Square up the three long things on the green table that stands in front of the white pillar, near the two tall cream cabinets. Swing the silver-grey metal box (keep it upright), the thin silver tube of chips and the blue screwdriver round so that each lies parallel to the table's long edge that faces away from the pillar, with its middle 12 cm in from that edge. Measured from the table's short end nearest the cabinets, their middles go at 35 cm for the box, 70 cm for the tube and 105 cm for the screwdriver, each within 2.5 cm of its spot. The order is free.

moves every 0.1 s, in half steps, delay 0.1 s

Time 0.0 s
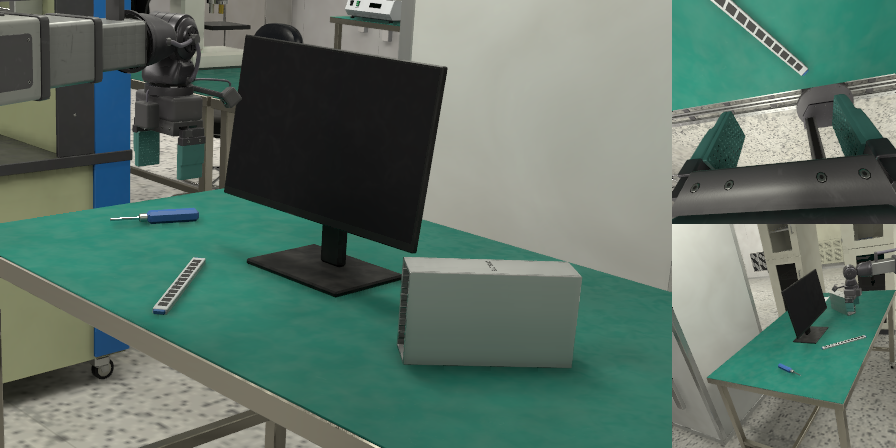C515 R446590637500600500570500429094e436541615

hold
B500503499
B500512496
B500524492
B500536488
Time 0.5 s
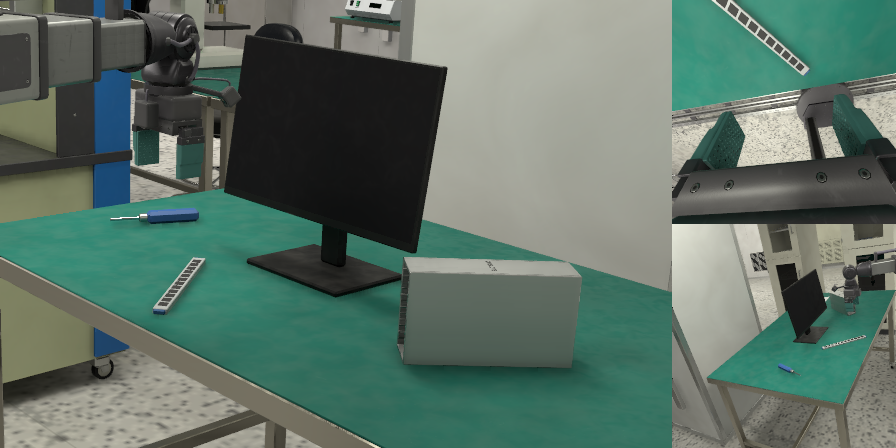C515 R445590639500600500570500428094e435541616

B499546485
B498554482
B498559479
B497563478
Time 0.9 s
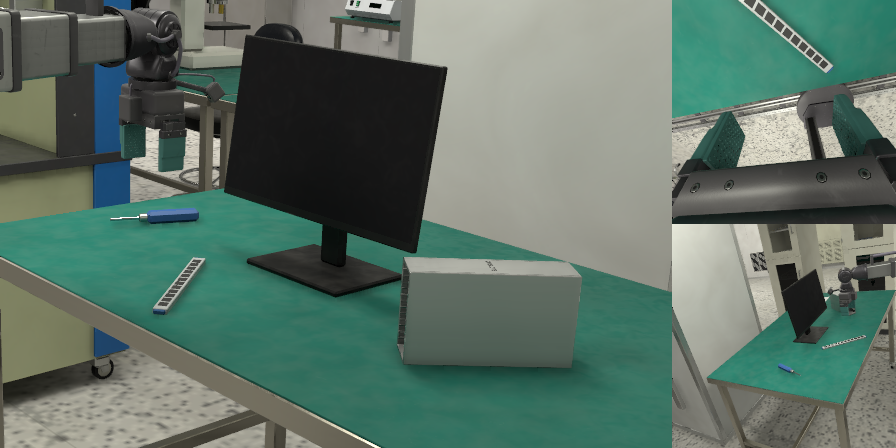C515 R437590650500600500566500425094e427541626

B495564478
B494564478
B494560479
B494556481
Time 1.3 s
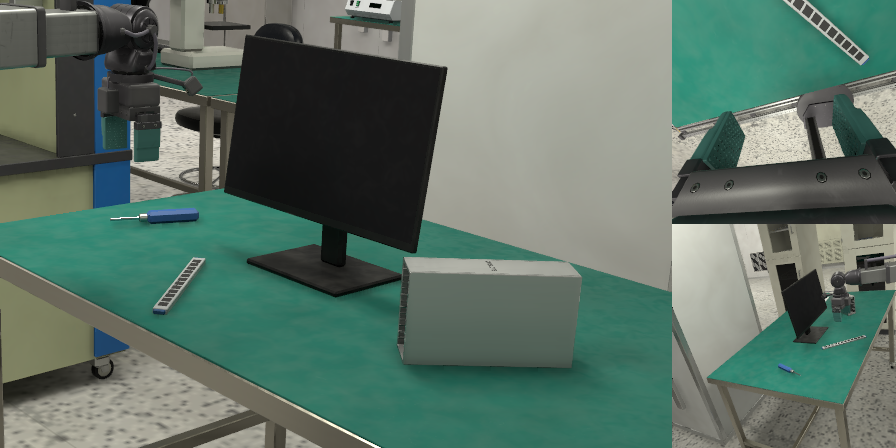C515 R426590665500600500561500421094e415541641

B493549484
B494539487
B496529490
B497517493
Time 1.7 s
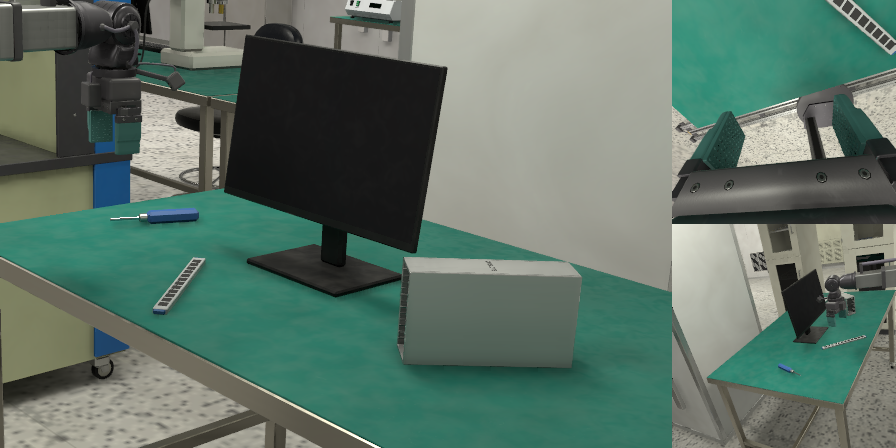C515 R418590675500600500557500418094e405541653

hold
hold
hold
hold
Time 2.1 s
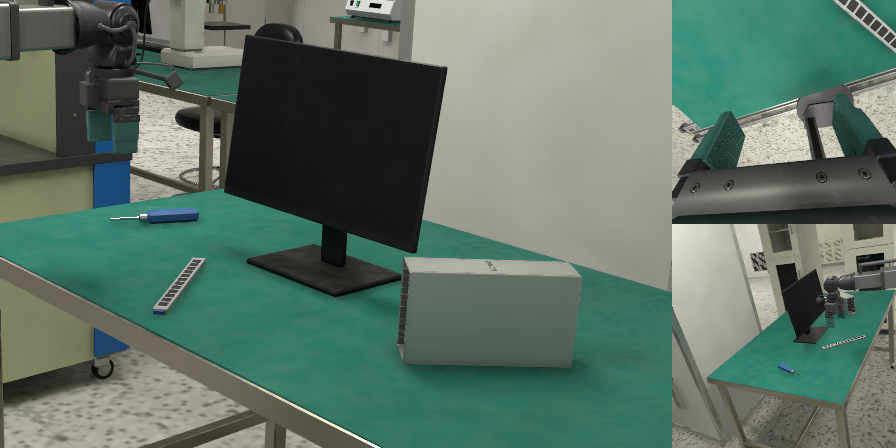C515 R417590676500600500556500417094e403541655

hold
hold
R504500525500502500460
R507500555500504500460
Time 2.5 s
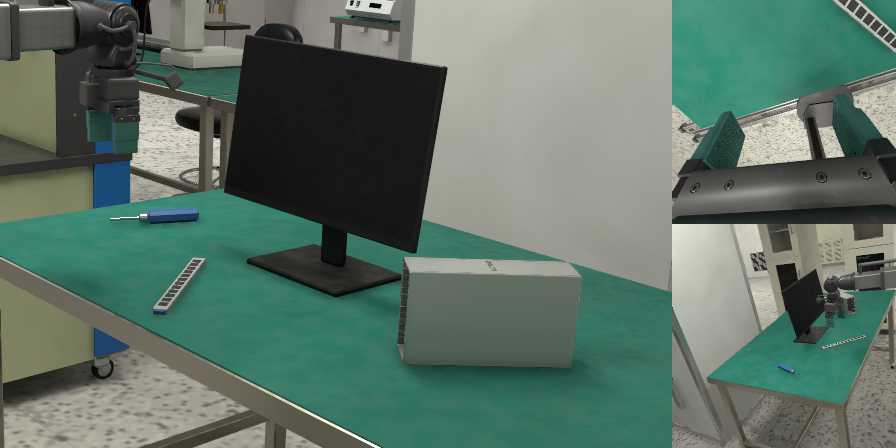C515 R417590677500600500556500417094e403541655

R514500585500506500460
R518500603500506500500
R517500614500506500461
R518500616500508500500
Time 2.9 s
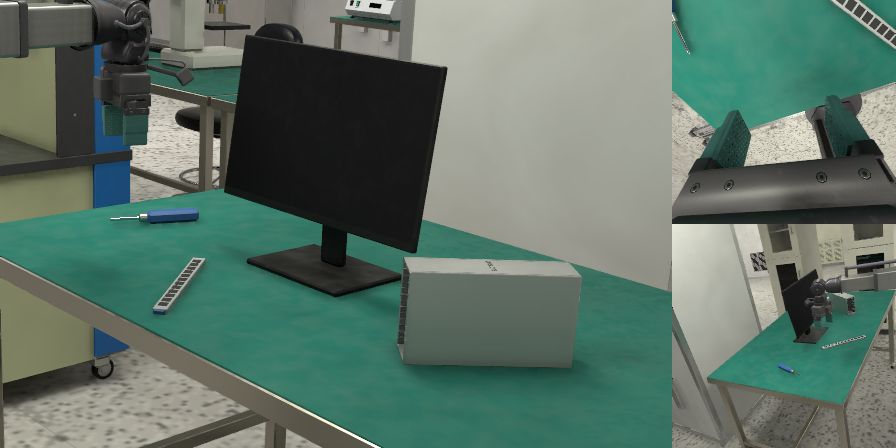C515 R420590695500600500553500415075e406541670

R517500614502508499500
R518500616502508499500
R518500616502508499500
R518500616500508500500
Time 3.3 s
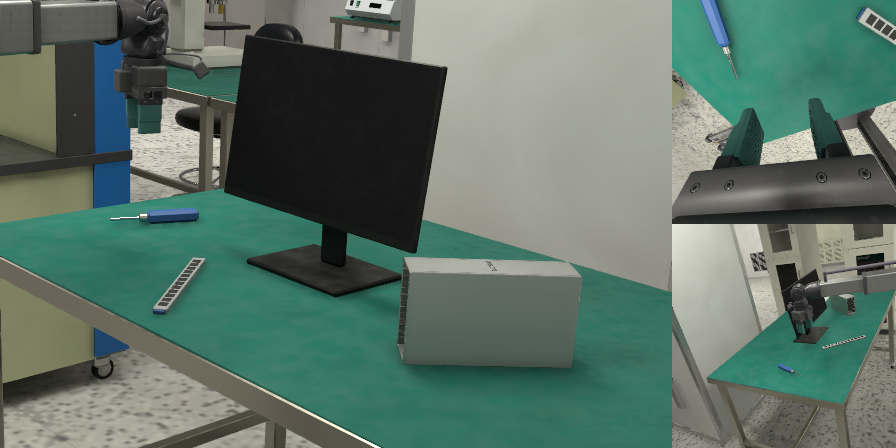C515 R423590718500600500548499412050e411541694

R517500614501508502500
R516500611501506502500
R515500596502506499500
R512500572
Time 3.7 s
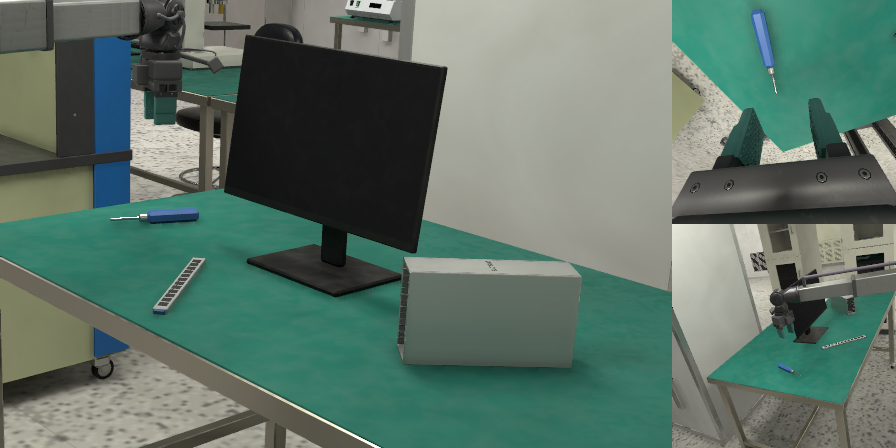C515 R426590742500600499543500410050e415541717

R506500539
hold
hold
hold
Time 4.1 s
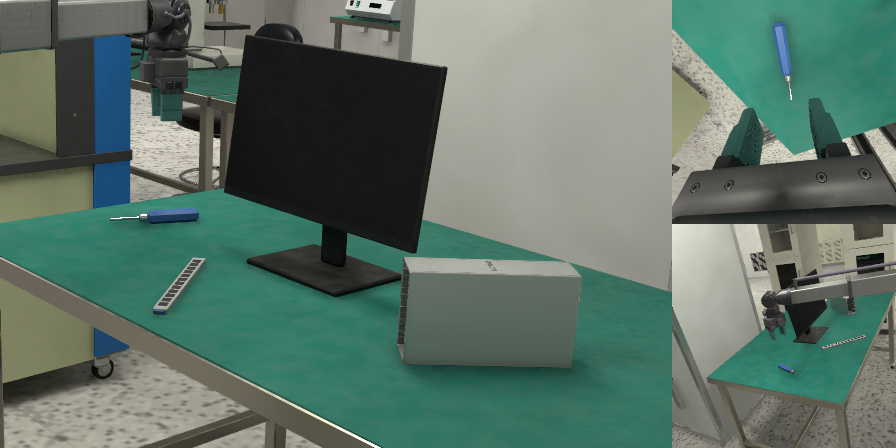C515 R427590749500600500542500409050e417541726

hold
R500504500
R500512500e502512499
R500526500e502526499
R500540500e502538499
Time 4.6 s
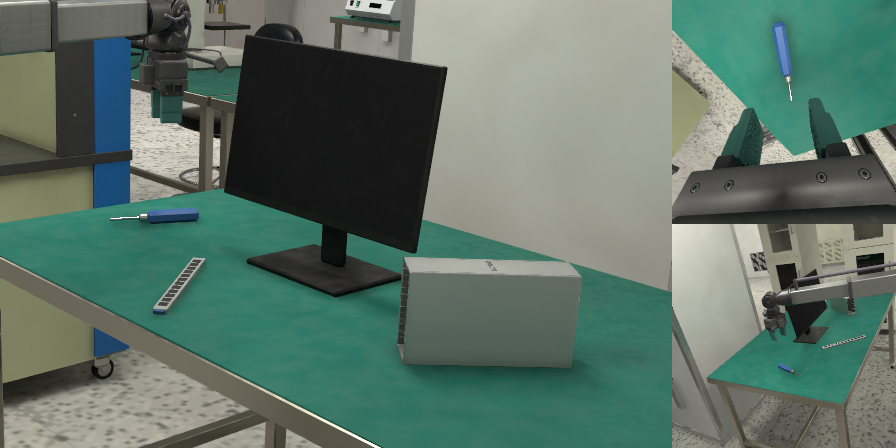C515 R427592749500600500542500409050e417542726

R500552500e500546500
R500560500e500548500
R500560500e500548500
R500560500e500546500
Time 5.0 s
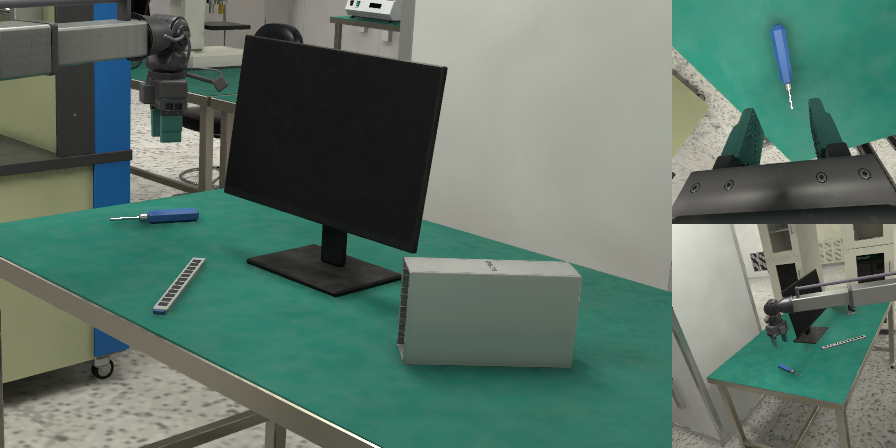C515 R427603749500600500542500409050e417554726

R500560500e500546500
R500560500e500546500
R500562500e500546500
R500560500e500546500
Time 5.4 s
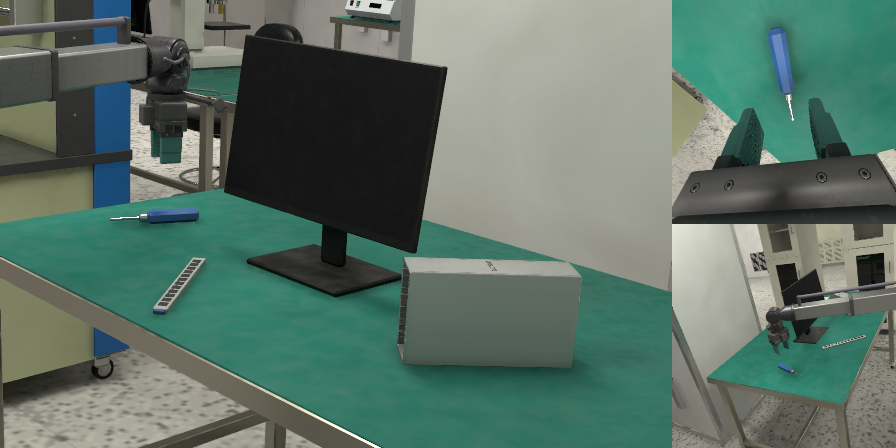C515 R427611749500600500542500409050e417561726

R500558500e500546500
R500560500e500546500
R500558500e500546500
R500552500e500548500
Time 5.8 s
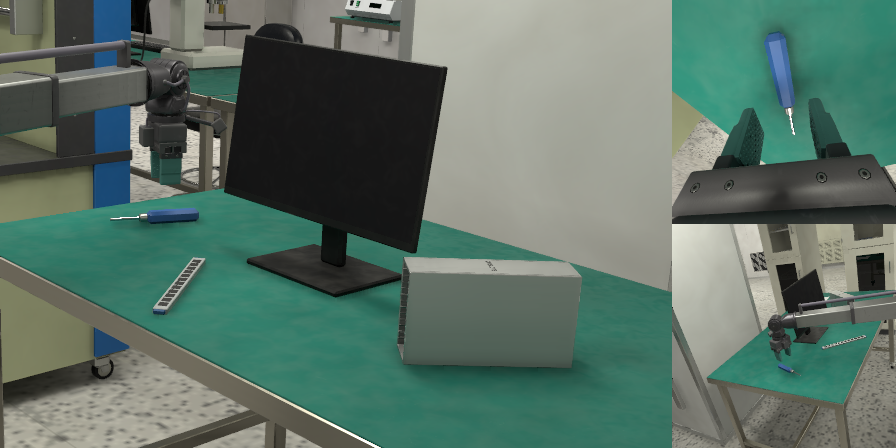C515 R427621749500600500542500409050e417571726

R500540500e500540500
R500522500e500522500
hold
hold
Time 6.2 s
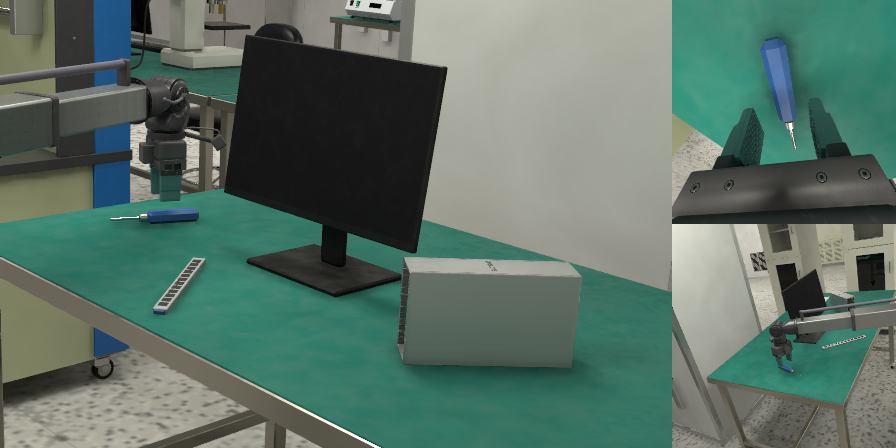C515 R427628749500600500542500409050e417579726

hold
hold
R500502500
R500514500e500514500
R500530500e500530500
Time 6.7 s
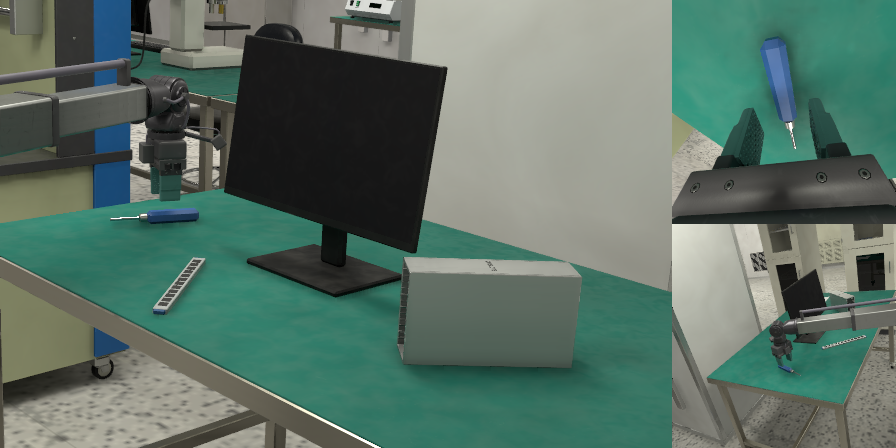C515 R427628749500600500542500409050e417579726

R500546500e500542500
R500550500e500548500
R500546500e500546500
R500530500e500530500
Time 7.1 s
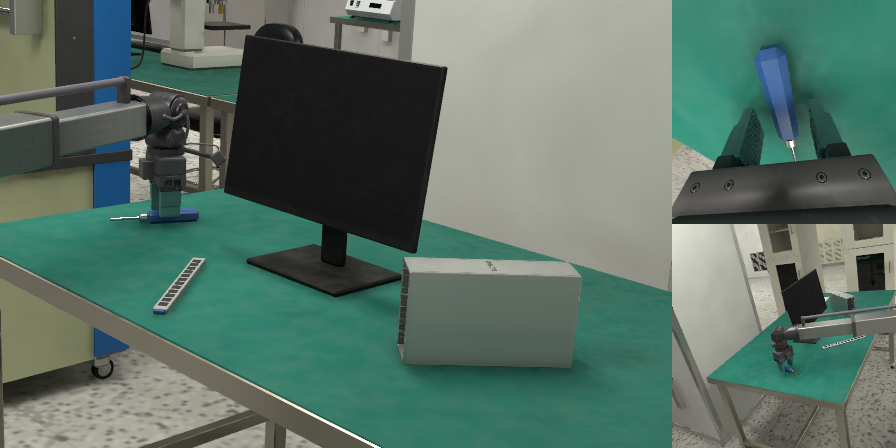C515 R427637749500600500542500409050e417587726

R500512500
hold
hold
hold
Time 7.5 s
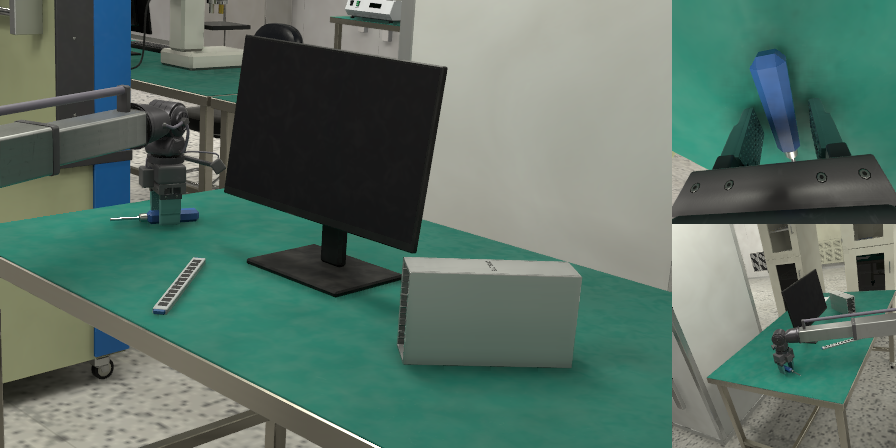C515 R427639749500600500542500409050e417591726

R500500500500500500467
hold
hold
hold
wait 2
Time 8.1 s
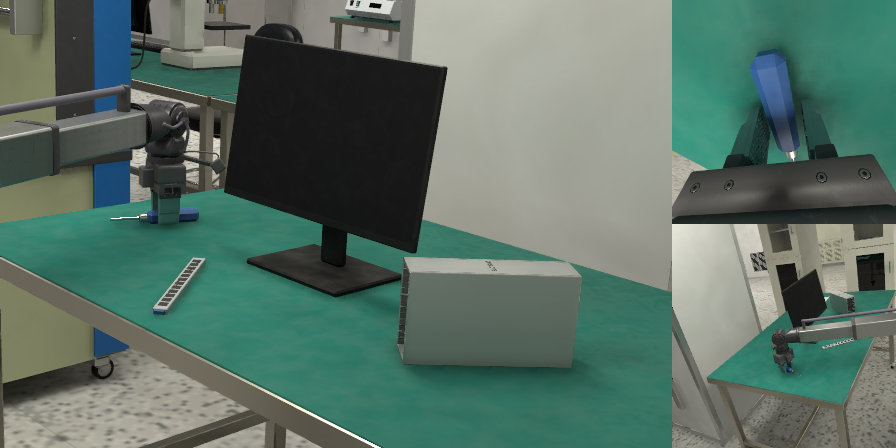C515 R427639749500600500542500409032e417590726

hold
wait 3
R500498500500500500490
R500486500e500486500
R500472500e500472500
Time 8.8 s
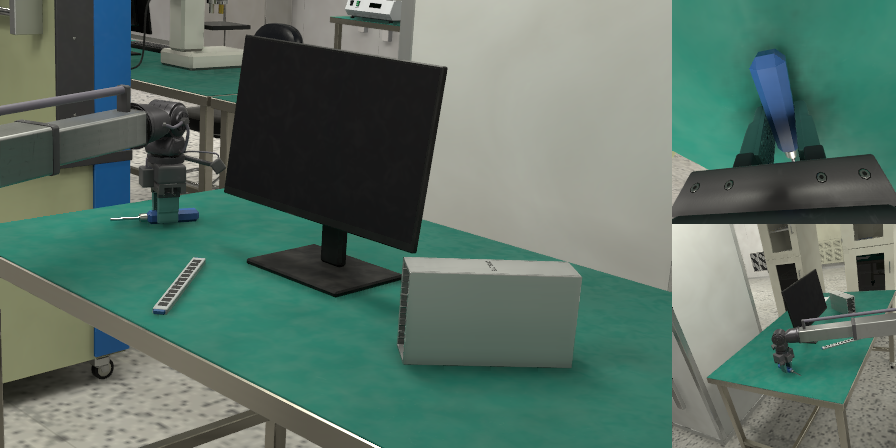C515 R427639749500600500542500409023e417590726

R500464500e500464500
R500470500e500470500
R500484500
hold
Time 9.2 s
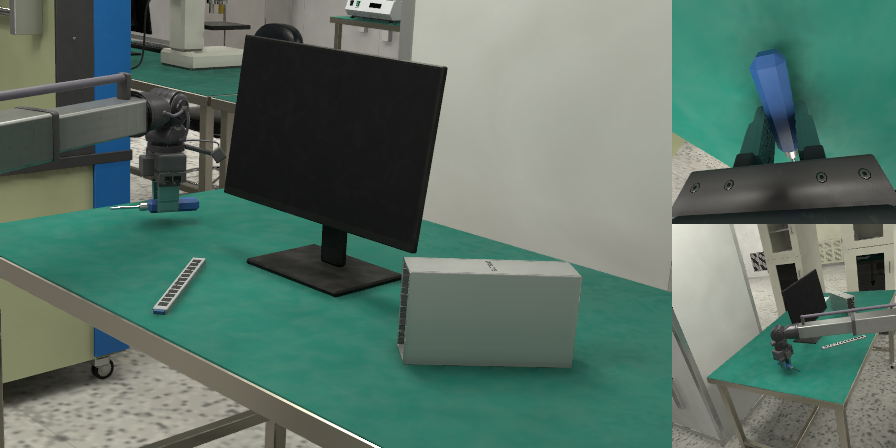C515 R427633749500600500542500409023e417584726

hold
R498500483500510500500
R496500462500518500500
R495500437500528500500
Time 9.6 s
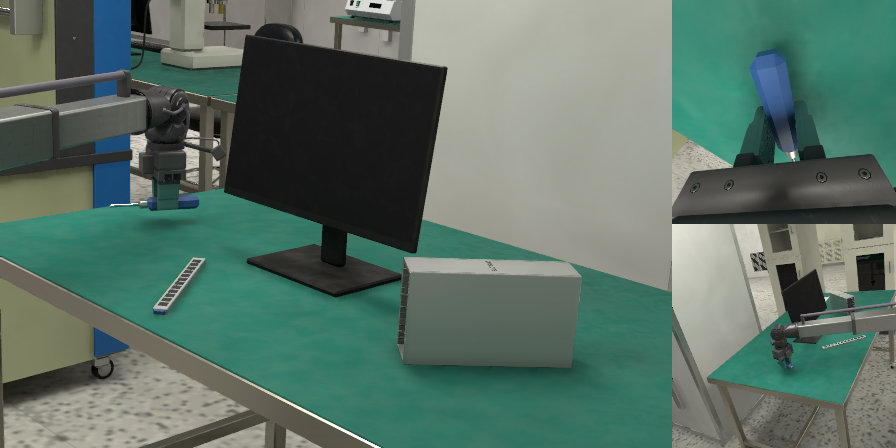C515 R427633748500600500540500408023e416584725

R495500424500534500500
R494500418500538500500
R494500418500536500500
R493500416500536500500
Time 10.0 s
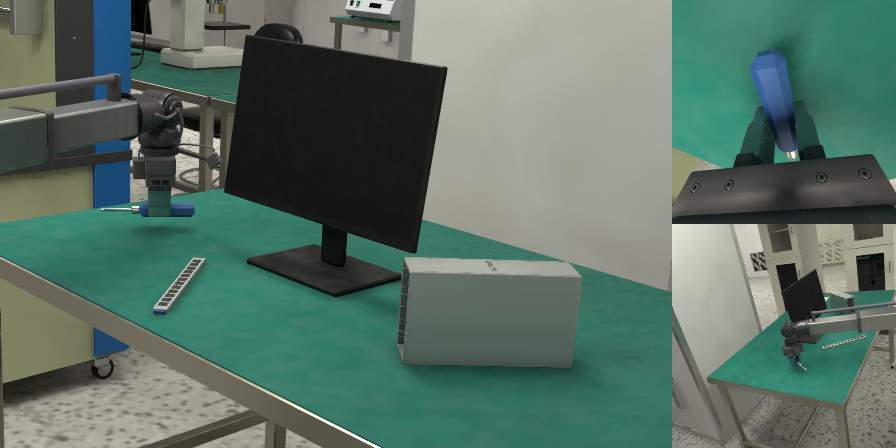C515 R426633733500600500519500402023e415584711

R493500416498538501500
R494500418498538501500
R494500418500538500500
R493500416500538500500
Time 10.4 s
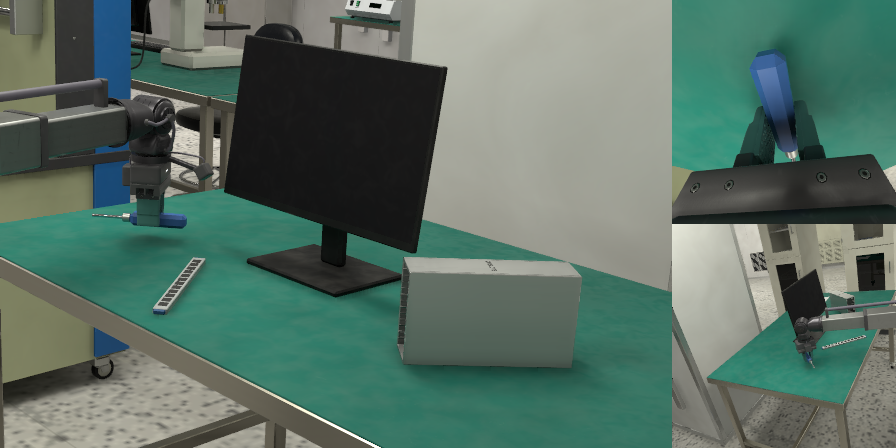C515 R425633716500600500492500400023e413584695

R494500418500536500500
R494500418500536500500
R493500416500538500500
R494500418498538501500
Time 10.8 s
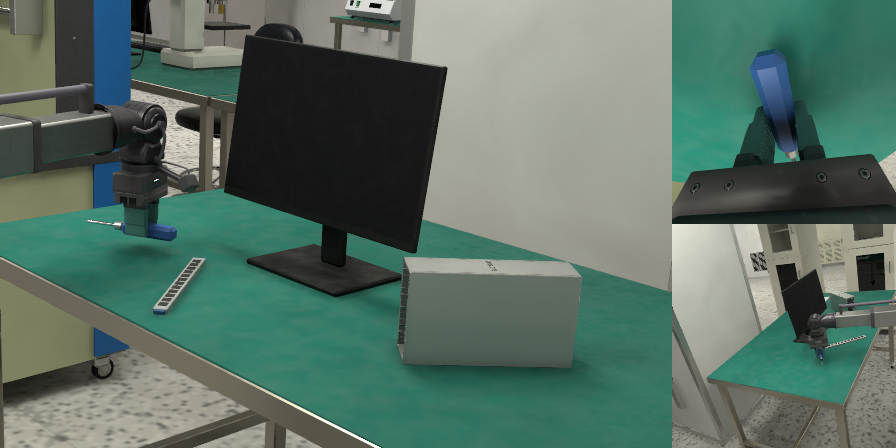C515 R424633699500600501466501406023e411584678

R494500418498536501500
R494500418499536498500
R493500420499536498500
R495500433500532500500
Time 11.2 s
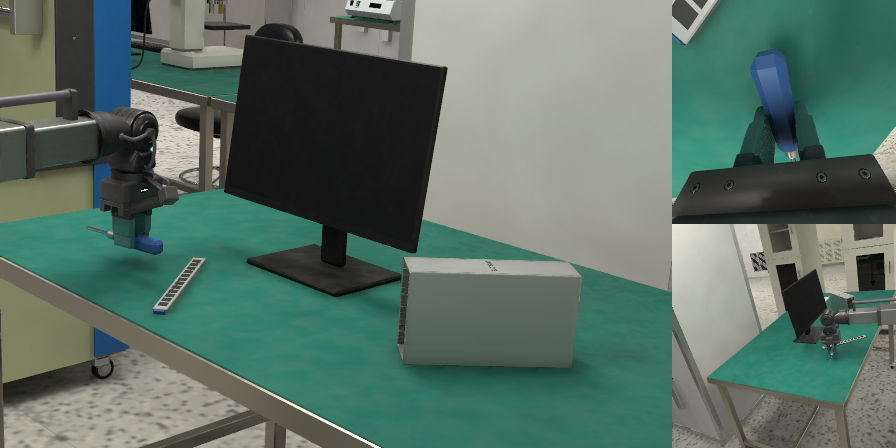C515 R424633682500600501442500418023e409584661

R496500448498524501500
R497500472498512501500
hold
hold
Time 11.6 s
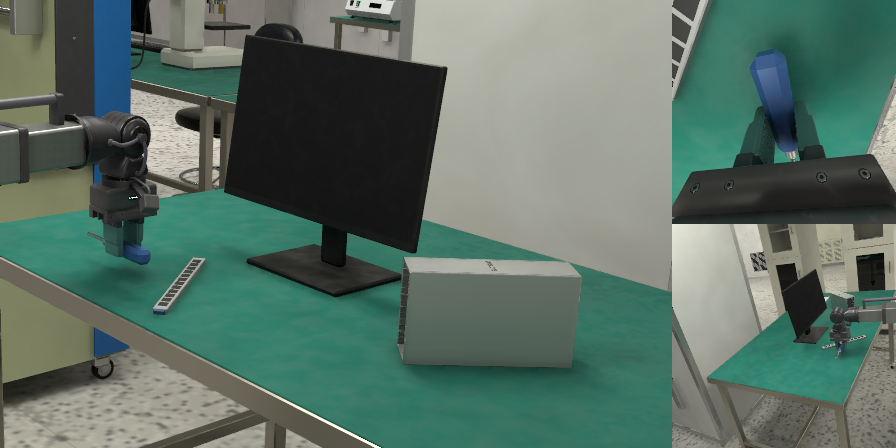C515 R423633671500600500429500430023e408584651

R500500500
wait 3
R502500499
hold
hold
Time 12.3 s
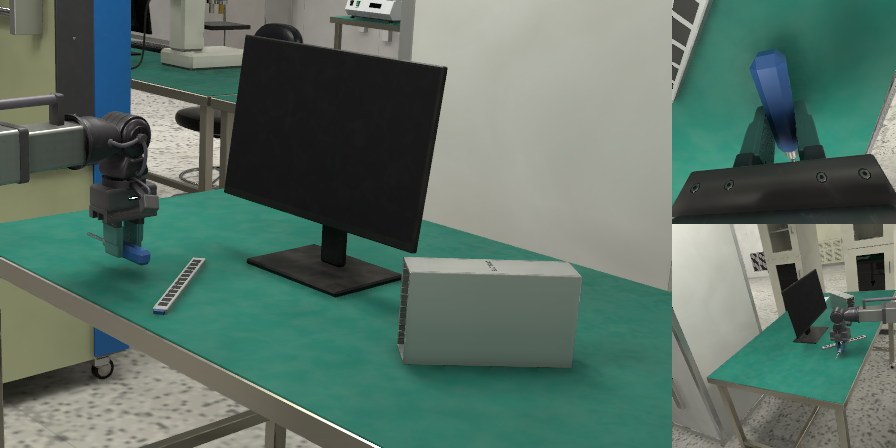C515 R423633671500600500429500430023e408584651

hold
R500504500
R500516500e499518498
R500530500e499532498
R500536500e499538498
